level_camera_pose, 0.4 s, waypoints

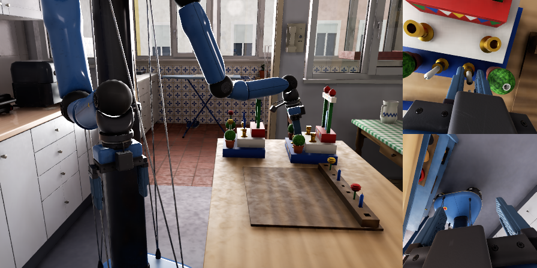R -182 330 654, 0 100 0, -83 0 -56, 94. L 431 382 1376, 24 97 -4, -16 0 -99, 23. Base. Camera 495, 0 27 96, 100 0 0
R455582413500600500417500444094 L608596594524597496484500401023 B500500500

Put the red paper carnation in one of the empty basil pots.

L606591594524597496484500401023
